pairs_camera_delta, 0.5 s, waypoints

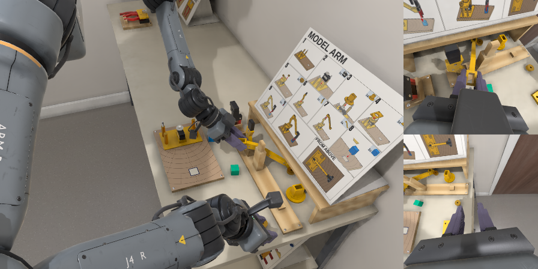R 140 211 688, 56 32 76, 48 63 -61, 32. L 127 28 979, 73 57 37, -21 70 -68, 22. Base. Camera 793, 1 -70 -71

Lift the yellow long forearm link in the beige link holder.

R: position x=+0 y=+0 z=+0 | L: position x=-6 y=-1 z=-4 rotation rx=-0.4 ry=-3.3 rz=-3.3 grip=-22 | base forward=+0 left=+0 turn_left=+0.0
